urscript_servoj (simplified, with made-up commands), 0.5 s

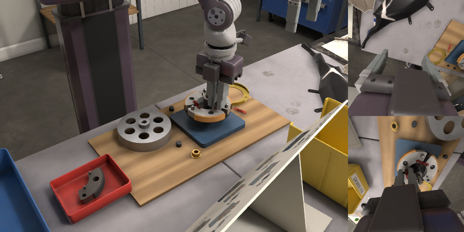R joints -31 57 27 61 0 33 100, 469 58 96, 1 0 -100, -93 -37 -1, 14. L joints 32 34 25 94 0 26 -21, 403 400 192, 1 1 -100, 18 -98 -1, 94. Torso joints 789. Base. Camera 1022 -412 596, -68 42 -60, 54 84 -2
right: servoj([-0.5443, 1.0026, 0.4788, 1.0730, -0.0033, 0.5780, 1.7410])
right: rq_move(216)
left: servoj([0.5503, 0.5996, 0.4415, 1.6322, -0.0031, 0.4533, -0.3698])
left: rq_move(0)
set_torso([0.789])
set_base([0.000, 0.000, 0.0000])

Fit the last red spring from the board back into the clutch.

right: servoj([-0.6125, 0.9696, 0.4357, 1.0623, -0.0049, 0.6649, 1.2749])
left: servoj([0.5505, 0.6009, 0.4410, 1.6307, -0.0030, 0.4541, -0.3700])
set_base([0.000, 0.000, 0.0003])
